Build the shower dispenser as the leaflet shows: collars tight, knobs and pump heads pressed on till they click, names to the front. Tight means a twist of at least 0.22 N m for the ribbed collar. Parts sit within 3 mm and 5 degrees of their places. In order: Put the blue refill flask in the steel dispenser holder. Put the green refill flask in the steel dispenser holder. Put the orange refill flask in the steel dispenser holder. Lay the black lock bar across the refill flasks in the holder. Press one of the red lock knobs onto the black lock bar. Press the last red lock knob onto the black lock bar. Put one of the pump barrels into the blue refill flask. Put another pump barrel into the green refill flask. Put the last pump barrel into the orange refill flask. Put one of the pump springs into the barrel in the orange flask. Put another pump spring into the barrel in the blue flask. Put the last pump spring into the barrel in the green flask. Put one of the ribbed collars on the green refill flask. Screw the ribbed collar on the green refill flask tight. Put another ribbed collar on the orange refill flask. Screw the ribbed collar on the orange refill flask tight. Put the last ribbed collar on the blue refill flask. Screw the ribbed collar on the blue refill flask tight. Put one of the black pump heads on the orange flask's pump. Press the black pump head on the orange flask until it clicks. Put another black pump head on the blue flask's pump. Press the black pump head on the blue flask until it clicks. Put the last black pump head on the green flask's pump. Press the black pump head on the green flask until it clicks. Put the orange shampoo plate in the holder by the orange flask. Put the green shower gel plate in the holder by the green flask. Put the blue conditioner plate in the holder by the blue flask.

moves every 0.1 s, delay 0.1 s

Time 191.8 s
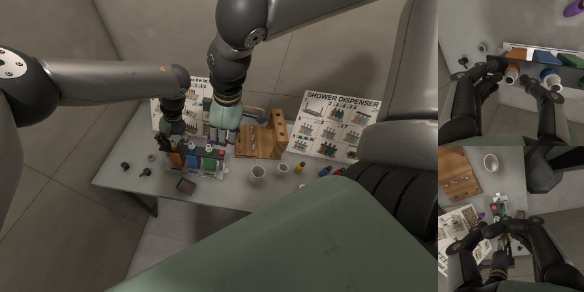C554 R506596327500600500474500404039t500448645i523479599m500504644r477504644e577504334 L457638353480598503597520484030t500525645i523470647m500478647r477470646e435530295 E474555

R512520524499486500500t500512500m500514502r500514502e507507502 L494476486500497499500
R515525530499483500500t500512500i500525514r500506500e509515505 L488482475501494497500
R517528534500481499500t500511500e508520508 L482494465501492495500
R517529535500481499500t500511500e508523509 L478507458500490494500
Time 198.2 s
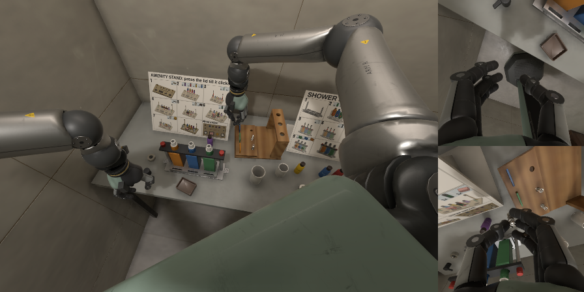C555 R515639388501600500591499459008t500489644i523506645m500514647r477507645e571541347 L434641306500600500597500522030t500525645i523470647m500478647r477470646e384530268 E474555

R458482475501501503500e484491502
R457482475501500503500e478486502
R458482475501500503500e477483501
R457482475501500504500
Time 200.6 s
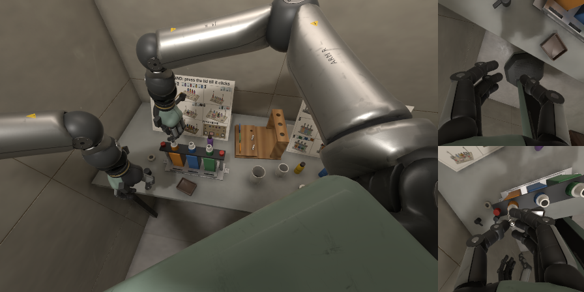C554 R456623354488599506590514459008t500489644i523506645m500514647r477507645e536532346 L435641306500600500597500522030t500525645i523470647m500478647r477470646e384531268 E474555

R501506499
R502503499
R502502498
R503501498
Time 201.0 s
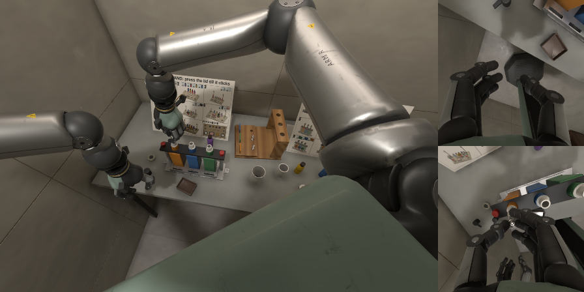C554 R457625354488599506590513459008t500489644i523506645m500514647r477507645e536533346 L435641306500600500597500522030t500525645i523470647m500478647r477470646e384531268 E474555

R503501498500500499500
R502501499499500498500
R498501500497500495500e481494494
R496501501496500491500e468489489
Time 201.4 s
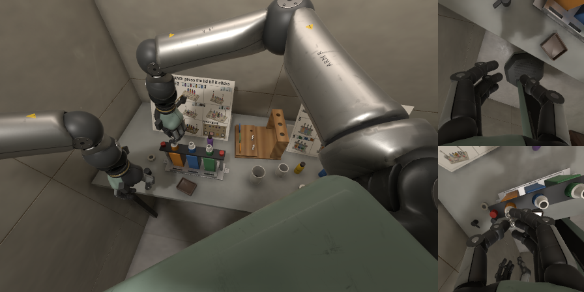C554 R457626353492600504591509459008t500489644i523506645m500514647r477507645e532532345 L435641306500600500597500522030t500525645i523470647m500478647r477470646e384531268 E474555

R495502502496500489500e460489485
R495504502496500490500e460494484
R496506502496500491500e465501485
R498508501497500493500
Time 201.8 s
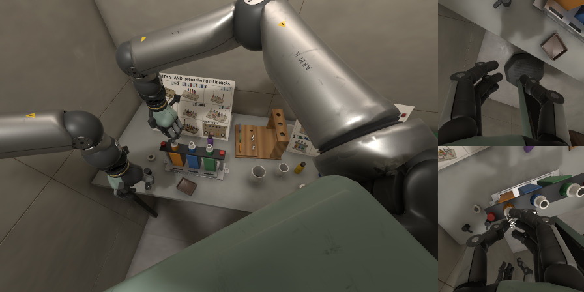C554 R455628355507600498591492459008t500489644i523506645m500514647r477507645e518529339 L435641306500600500597500522030t500525645i523470647m500478647r477470646e385531268 E474555

R499508500
R501508499
R502505499
R502502499
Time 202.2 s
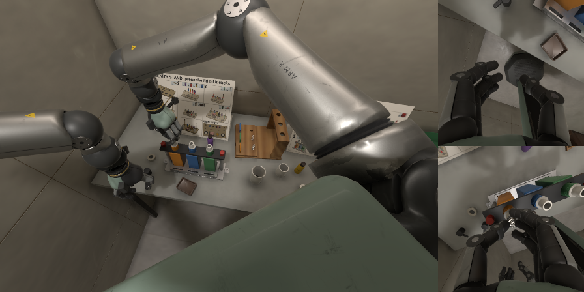C554 R454631355510599496591489459008t500489644i523506645m500514646r477507645e514531338 L435641306500600500597500522030t500525645i523470647m500478647r477470646e384530268 E474555

hold
hold
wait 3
R502499499
R503499499
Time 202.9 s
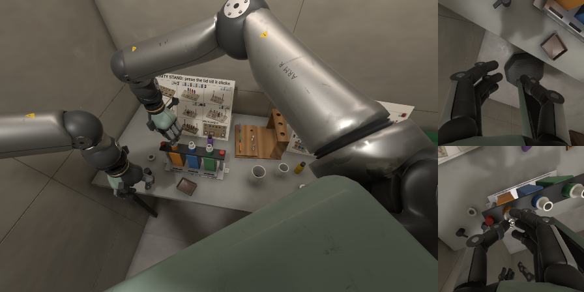C554 R455631355510599497591489459008t500489644i523506645m500514646r477507645e514531338 L435641306500600500597500522030t500525645i523470647m500478647r477470646e384530268 E474555

hold
hold
hold
hold
Rt500501499m500496498
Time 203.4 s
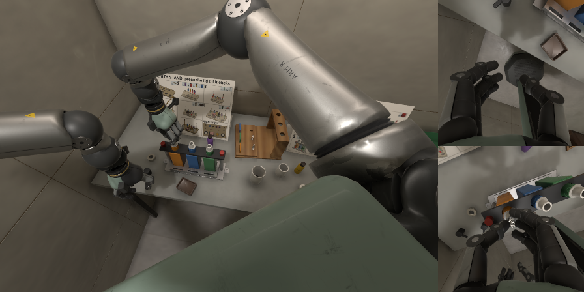C554 R455631355510599497591489459008t500489644i523506645m500514646r477507645e514531338 L435641306500600500597500522030t500525645i523470647m500478647r477470646e384530268 E474555

Rt500499500m500499500
Ri500501500m500501500r500501500
hold
Rt500499500i500502500m500501500r500502500
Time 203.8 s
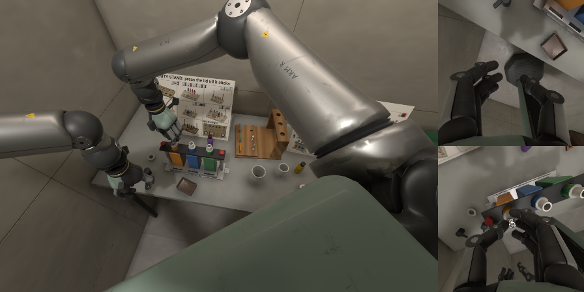C554 R455631355510599497591489459010t500488644i523507645m500516647r477507645e514531338 L435641306500600500597500522030t500525645i523470647m500478647r477470646e384530268 E474555

Ri500502500m500501500r500502500
Rt500494500i500506500m500505500r500506500
Rt500494500i500508501r500508501
Ri500508502m500503500
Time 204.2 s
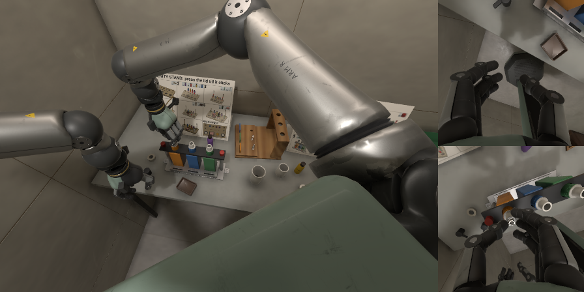C554 R455631355510599497591489459018t500484644i523512645m500519647r477512645e514531338 L435641306500600500597500522030t500525645i523470647m500478647r477470646e384530268 E474555

Rr500505502
Ri500503501m500498500r500503501
Rt500499501
hold
Rt500499500i500501500r500501500
hold
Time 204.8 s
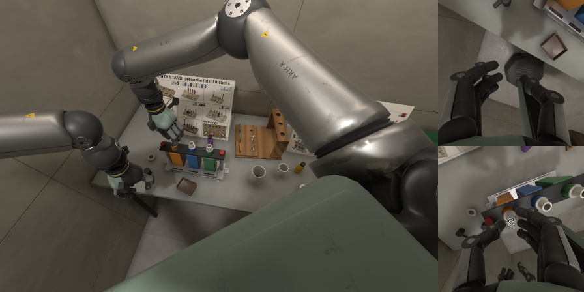C554 R455631355510599497591489459020t500481645i523517647m500518647r477517647e514531338 L435641306500600500597500522030t500525645i523470647m500478647r477470646e384530268 E474555

R501493499t500497500i500504500m500503500r500503500
R501483500r500503500
R511479501
R528483504e523481506
